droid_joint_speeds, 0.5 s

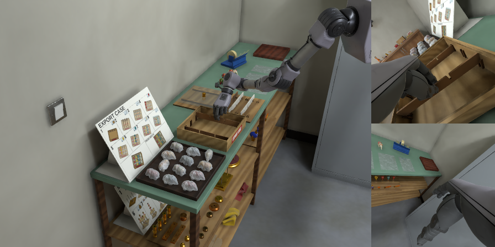R joints -47 140 122 8 -28 133, 507 -299 345, 0 0 -100, 100 0 0, 96, tips 15 -12 123, 26 105 124, 5 106 125, -16 106 122, -40 102 103. L joints 16 25 49 -12 -93 125, 330 616 59, -9 9 -99, 72 -69 -13, 0, tips 14 -41 124, 21 -53 126, 5 -53 125, -12 -43 56, -28 -40 51. Torso joints 670. Base. Camera -1355 1194 1081, 84 -20 -51, -23 -97 0

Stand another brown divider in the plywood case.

[0.00, 0.00, 0.00, 0.00, 0.00, 0.00, 0.00, 0.000, 0.000, 0.000, 0.000, 0.000, 0.000, 0.000, 0.000, 0.000, 0.000, 0.000, 0.000, 0.000, 0.000, 0.000, 0.10, -0.04, -0.28, -0.06, 0.18, 0.04, 1.00, 0.000, 0.000, 0.000, 0.000, 0.000, 0.000, 0.000, 0.000, 0.000, 0.000, 0.000, 0.000, 0.000, 0.000, 0.000, 0.000, 0.000, 0.000, 0.000]
